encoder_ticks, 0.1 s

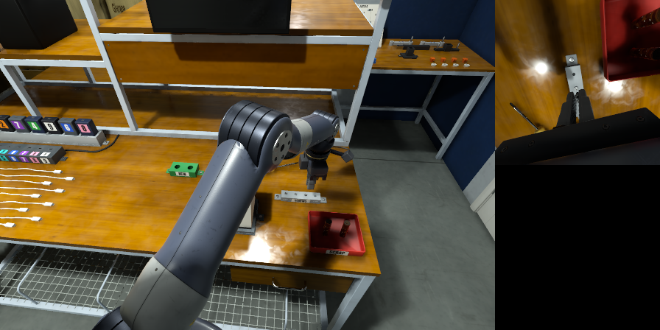R joints 29 62 50 1 69 -128, 589 -296 81, -1 1 -100, -99 -14 0, 8. Torso joints 575. Base. Camera -9 -187 710, 72 11 -68, 13 -99 -3
2382,2749,2615,2054,2836,597,8,575,0,0,2048

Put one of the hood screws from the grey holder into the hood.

2344,2679,2687,2054,2840,522,0,575,0,0,2048
